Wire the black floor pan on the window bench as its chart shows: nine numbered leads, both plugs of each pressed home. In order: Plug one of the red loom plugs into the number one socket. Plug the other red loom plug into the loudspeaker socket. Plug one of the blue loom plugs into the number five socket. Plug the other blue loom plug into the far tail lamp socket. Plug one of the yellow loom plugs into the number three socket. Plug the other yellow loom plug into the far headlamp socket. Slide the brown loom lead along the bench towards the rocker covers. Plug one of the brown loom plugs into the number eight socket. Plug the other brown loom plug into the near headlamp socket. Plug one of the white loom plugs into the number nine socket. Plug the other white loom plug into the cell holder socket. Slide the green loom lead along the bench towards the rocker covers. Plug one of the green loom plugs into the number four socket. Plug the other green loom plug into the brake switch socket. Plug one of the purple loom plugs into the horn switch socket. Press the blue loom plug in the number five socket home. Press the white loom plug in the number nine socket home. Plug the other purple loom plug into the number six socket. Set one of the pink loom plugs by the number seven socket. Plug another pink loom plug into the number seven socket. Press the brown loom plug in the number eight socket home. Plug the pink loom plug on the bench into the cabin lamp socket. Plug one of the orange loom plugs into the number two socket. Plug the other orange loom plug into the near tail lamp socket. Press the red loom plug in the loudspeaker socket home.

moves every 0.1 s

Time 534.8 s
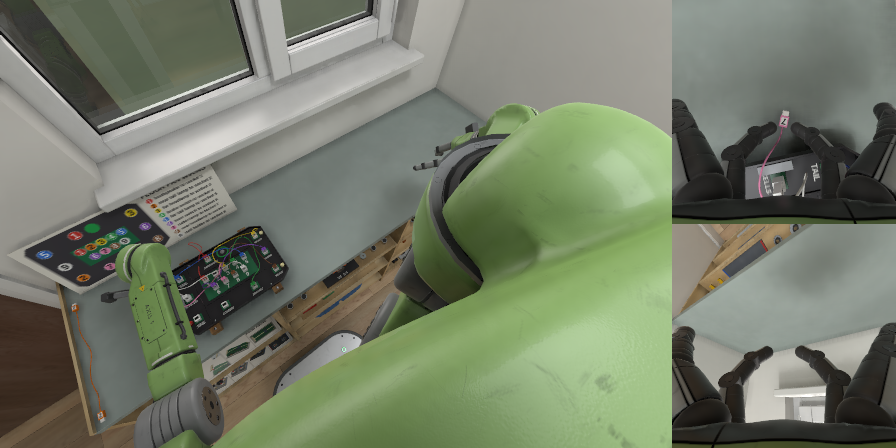C560 R579644387493587549401500486126t518402631i518604628m482521646r482478647e545616295 L377688291461591484462500593126t518598631i518396628m482484646r482517647e441628235

L496510498501503500500
L498508498
L499506498
L500504499
hold
hold
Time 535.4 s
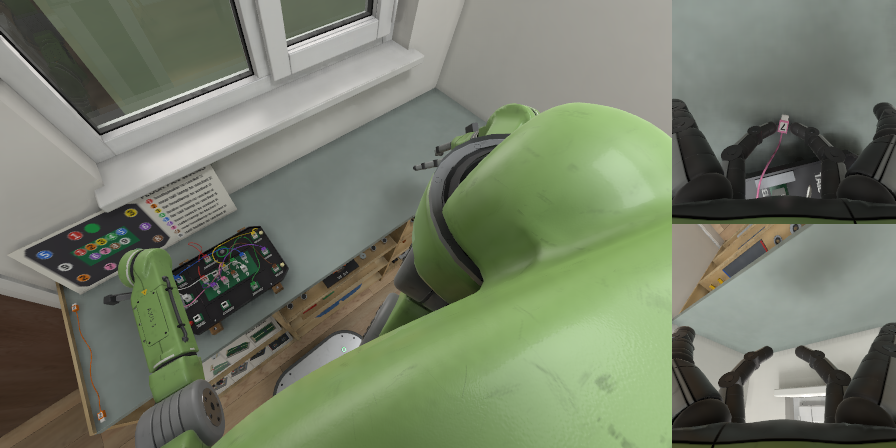C560 R579645387493587549401500486126t518402631i518604628m482521646r482478647e545616295 L376691291460591485464499593126t518598631i518396628m482484646r482516646e441629235

Lm500514495r500485495
hold
hold
Lr500490496
hold
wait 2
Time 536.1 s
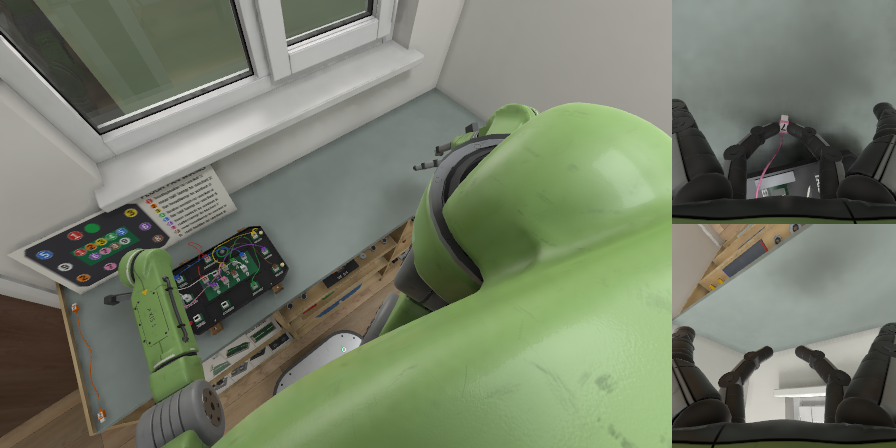C560 R579645387493587549401500486126t518402631i518604628m482521646r482478647e545616295 L376691291461591485464500593126t518598631i518396628m482488645r482512645e441629235

Lm500510497r500491497
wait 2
L498500497
L494499495
L489499490
L485499487500499500500
L483499486500498500500
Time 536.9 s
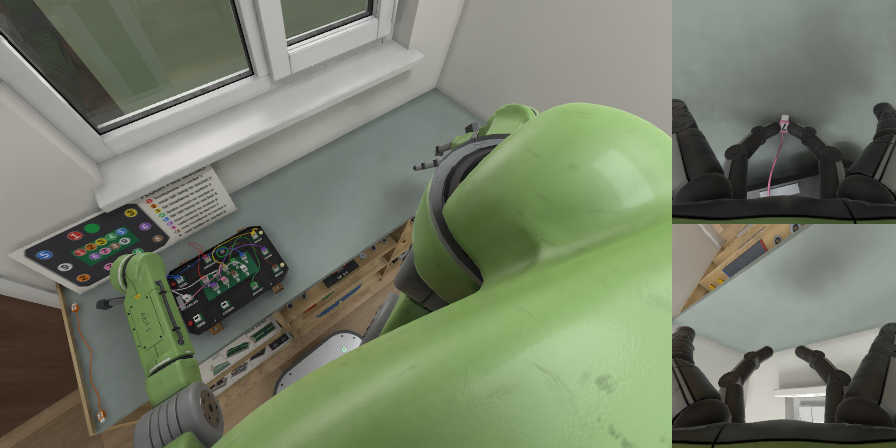C560 R579645387493587549401500486126t518402631i518604628m482521646r482478647e545616295 L372691288461591485464500593126t518598631i518396628m482489645r482512646e440629234

L483499487
L488500490
L493501494
L497501497
hold
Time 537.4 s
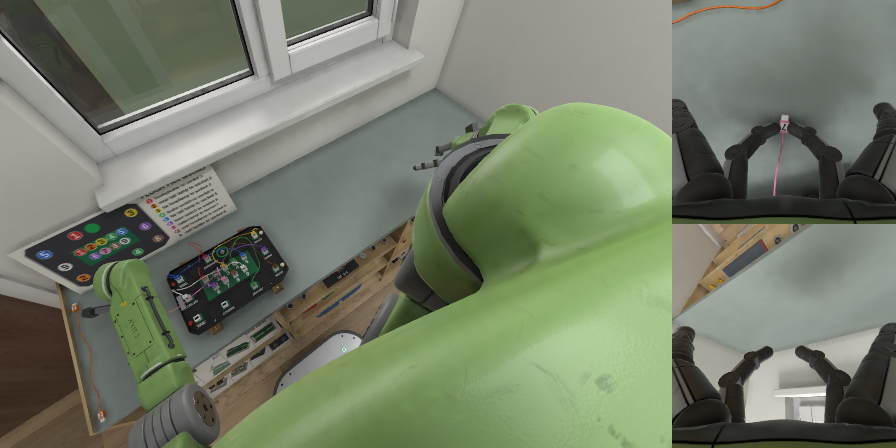C560 R579644387493587549401500486126t518402631i518604628m482521646r482478647e545616295 L367691284461591484463500593126t518598631i518396628m482489646r482512646e439629233

hold
Lm500492500r500506500
Lm500492499r500510500
Lm500492498r500509499
Lm500492499r500510500
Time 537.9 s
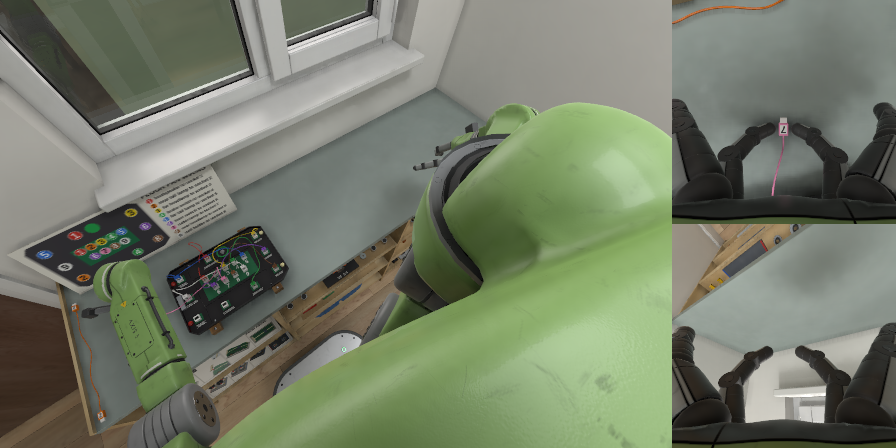C560 R579644387493587549401500486126t518402631i518604628m482521646r482478647e545616295 L367691284461591484463500593126t518598631i518396628m482482644r482518645e439629233

Lm500498501r500509501
Lm500501501r500506502
Lm500503501r500499502
Lm500503501r500492502
hold
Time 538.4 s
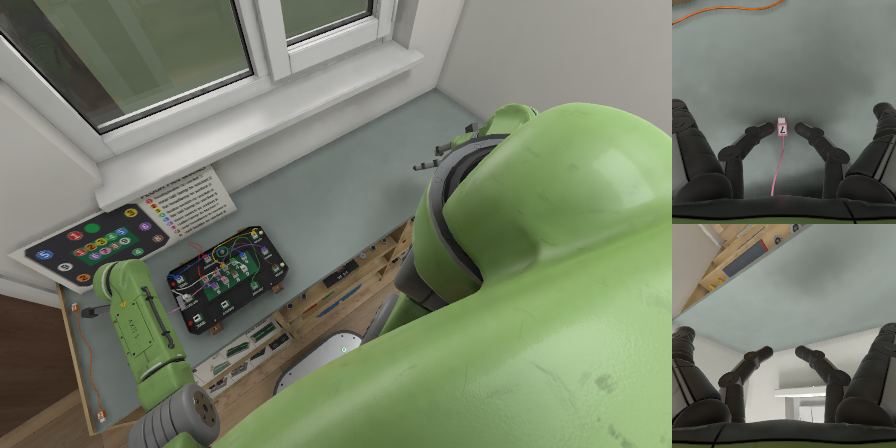C560 R579645387493587549401500486126t518402631i518604628m482521646r482478647e545616295 L367691284461591485463500593126t518598631i518396628m482482646r482520647e439629233

Lm500501500r500492501
Lr500490499
Lr500491498
Lt500496504m500500501r500495498
Lt500500501r500503499
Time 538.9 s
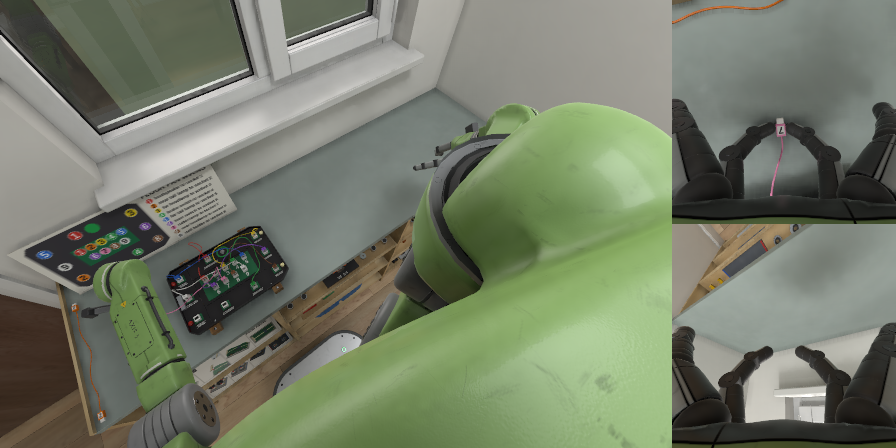C560 R579644387493587549401500486126t518402631i518604628m482521646r482478647e545616295 L367691284461591485463500593126t518597632i518396628m482483646r482510645e439629233

Lt500501500r500510500
Lt500503498m500498502r500511501
Lt500503498m500497502r500506501
Lm500496503r500501501
Lt500502499m500494503
Lt500502498m500494503r500498500
